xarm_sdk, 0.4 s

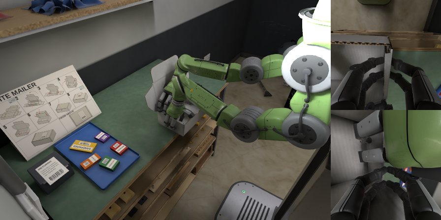R 592 133 98, 4 67 -74, -5 74 67, 0, tips 19 -3 146, 18 9 147, -18 7 146, -18 -6 146. L 529 139 41, 17 1 -98, 1 100 1, 4, tips 18 10 144, 18 -9 143, -18 -10 144, -18 10 144. Base. Camera 92 735 727, 49 -61 -62, -79 -61 -4
right.set_servo_cartesian([591.9, 132.7, 97.7, 138.0, 3.3, -179.4])
right.set_gripper_position(0)
right.move_thumb(19.0, -2.6, 145.7)
right.move_index(18.4, 8.8, 147.4)
right.move_middle(-18.4, 6.5, 146.5)
right.move_ring(-18.4, -5.5, 146.3)
left.set_servo_cartesian([528.6, 139.0, 40.9, 179.2, 10.0, 179.5])
left.set_gripper_position(26)
left.move_thumb(18.3, 10.4, 143.6)
left.move_index(18.4, -9.4, 143.5)
left.move_middle(-18.4, -10.0, 143.8)
left.move_ring(-18.4, 9.7, 143.8)
base.move(0.0, 0.0, 0.0)

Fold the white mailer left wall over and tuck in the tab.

right.set_servo_cartesian([591.0, 124.8, 70.4, 138.2, 3.3, -179.5])
right.move_thumb(18.1, 19.1, 131.3)
right.move_index(18.4, -27.8, 121.8)
right.move_middle(-18.4, -28.1, 122.0)
right.move_ring(-18.4, 27.0, 123.1)
left.set_servo_cartesian([528.6, 139.0, 41.1, 179.2, 9.9, 179.5])
left.set_gripper_position(0)
left.move_thumb(18.2, -3.5, 136.7)
left.move_index(18.4, 10.5, 132.6)
left.move_middle(-18.4, 13.0, 131.8)
left.move_ring(-18.4, -12.3, 131.8)
